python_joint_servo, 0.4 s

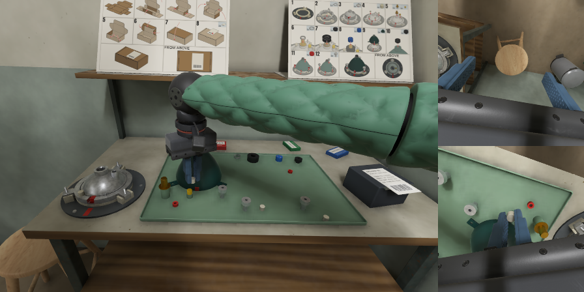R joints 40 39 -65 103 52 -88 25, 681 -162 101, 0 0 -100, -50 86 0, 12. L joints 19 70 -30 124 69 -93 42, 572 439 295, 0 0 -100, 0 100 0, 110. Torso joints 930. Base. Camera 256 -224 401, 90 -1 -44, 1 -100 3
right.servo_j([0.703, 0.684, -1.136, 1.790, 0.908, -1.534, 0.439])
right.gripper.move(0.012)
left.servo_j([0.338, 1.219, -0.527, 2.161, 1.201, -1.617, 0.729])
left.gripper.move(0.110)
torso.move(0.930)
base.move(0.000, 0.000, 0.000)

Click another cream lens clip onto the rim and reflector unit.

right.servo_j([0.725, 0.490, -1.172, 1.717, 0.844, -1.593, 0.533])
right.gripper.move(0.000)
left.servo_j([0.337, 1.219, -0.527, 2.163, 1.199, -1.617, 0.731])
